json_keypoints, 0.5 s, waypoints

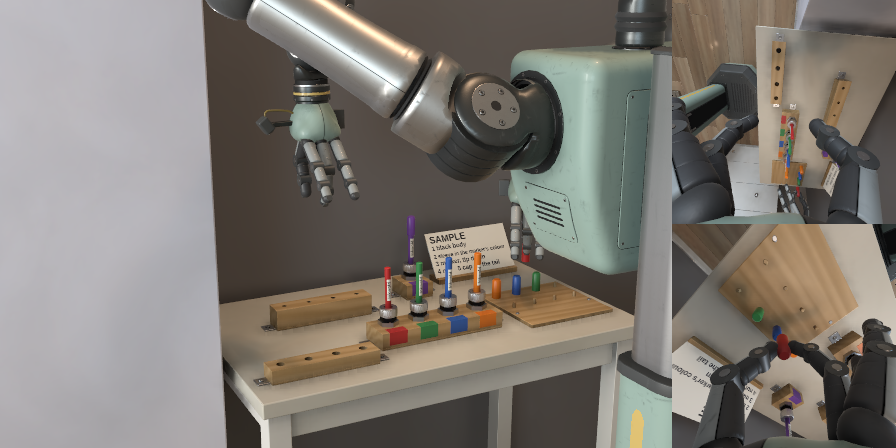R 545 -193 114, -7 4 -100, -81 58 8, 8, tips 0 -15 144, 23 90 139, 0 12 146, -23 88 140. L 449 299 300, -5 1 -100, 100 0 -5, 59, tips 0 39 144, 23 -103 129, 0 -38 147, -23 -102 129. Base. Camera -890 857 647, 88 -39 -27, -41 -91 -2
{"right": {"points": [552.8, -197.8, 233.3, 556.1, -201.5, 112.6, 533.1, -185.2, 114.7], "thumb": [0.0, -14.5, 143.9], "index": [23.0, 89.7, 139.1], "middle": [0.0, 11.5, 145.9], "ring": [-23.0, 87.8, 140.1]}, "left": {"points": [454.8, 298.2, 419.6, 488.6, 299.5, 297.9, 409.8, 299.2, 301.5], "thumb": [0.0, 39.1, 144.5], "index": [23.0, -102.7, 128.8], "middle": [0.0, -37.5, 146.6], "ring": [-23.0, -102.5, 129.2]}, "base": [0.0, 0.0, 0.000]}

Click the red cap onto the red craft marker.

{"right": {"points": [530.7, -81.2, 268.8, 530.5, -82.6, 148.4, 514.1, -71.2, 150.0], "thumb": [0.0, 14.9, 126.9], "index": [23.0, 78.9, 144.4], "middle": [0.0, -31.1, 114.4], "ring": [-23.0, 80.7, 144.3]}, "left": {"points": [454.8, 298.2, 419.6, 489.1, 299.4, 297.9, 409.4, 299.1, 301.6], "thumb": [0.0, 39.5, 144.5], "index": [23.0, -102.7, 128.7], "middle": [0.0, -38.4, 146.6], "ring": [-23.0, -101.5, 129.7]}}
